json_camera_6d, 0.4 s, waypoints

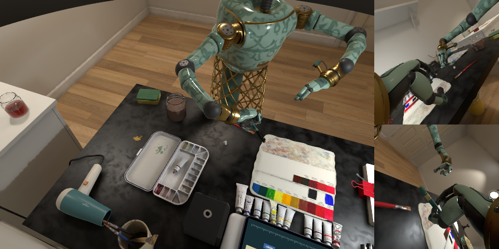R 242 8 843, 47 62 63, 86 -49 -15, 1, tips 15 29 90, 16 48 91, 5 37 53. L 407 -90 872, -51 64 57, 64 -16 75, 17, tips 13 -18 90, 14 -59 92, 5 -36 62. Camera 1475, -2 -64 -77
{"right": {"position": [0.242, 0.008, 0.843], "rotation": [-0.216, -0.611, 0.761, 0.856, -0.493, -0.153], "gripper": 0.001, "thumb": [0.015, 0.029, 0.090], "index": [0.016, 0.048, 0.091], "middle": [0.005, 0.037, 0.053]}, "left": {"position": [0.407, -0.090, 0.872], "rotation": [-0.577, -0.747, 0.331, 0.642, -0.163, 0.749], "gripper": 0.017, "thumb": [0.013, -0.018, 0.090], "index": [0.014, -0.059, 0.092], "middle": [0.005, -0.036, 0.062]}}

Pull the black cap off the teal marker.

{"right": {"position": [0.257, -0.024, 0.872], "rotation": [-0.424, -0.358, 0.832, 0.606, -0.795, -0.033], "gripper": 0.000, "thumb": [0.015, 0.034, 0.088], "index": [0.016, 0.043, 0.089], "middle": [0.005, 0.037, 0.053]}, "left": {"position": [0.314, -0.052, 0.823], "rotation": [-0.502, -0.556, 0.662, 0.693, 0.199, 0.693], "gripper": 0.017, "thumb": [0.013, -0.019, 0.090], "index": [0.014, -0.060, 0.092], "middle": [0.005, -0.036, 0.063]}}
